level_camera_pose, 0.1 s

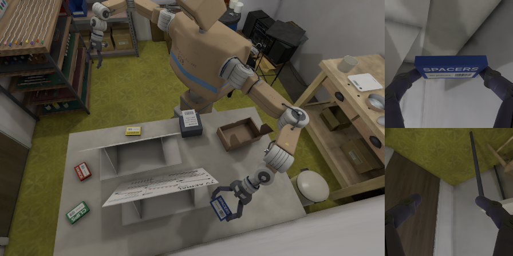R -588 842 974, -33 81 -49, 83 0 -55, 77, tips 0 -47 146, 0 46 147. L 161 811 121, -56 74 -37, 55 0 -84, 79, tips 0 50 146, 0 -45 146. Base. Camera 973, 5 85 52, 100 -6 0
R353711493467581451583500445077t500500500i500500500 L540703280444574463555500416079t500500500i500500500 B500500500

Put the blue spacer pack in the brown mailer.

L540703280444574463555500416064t500489500i500515499 B500500501
